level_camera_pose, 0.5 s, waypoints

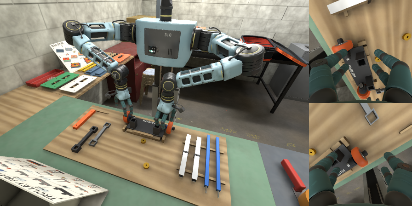R -164 527 676, -1 100 0, -59 -1 81, 97, tips 19 -56 131, 19 57 131, -19 56 131, -19 -56 131. L 64 512 554, -2 100 -2, -60 -3 -80, 55, tips 19 36 131, 19 -35 131, -19 -35 131, -19 35 131. Base. Camera 652, 1 58 81, 100 -3 0
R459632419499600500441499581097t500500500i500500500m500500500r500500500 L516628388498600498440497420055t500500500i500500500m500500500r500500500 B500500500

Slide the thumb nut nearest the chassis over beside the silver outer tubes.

Rm500501500r500499500 L498629382496600496520497402052t500498500i500501500
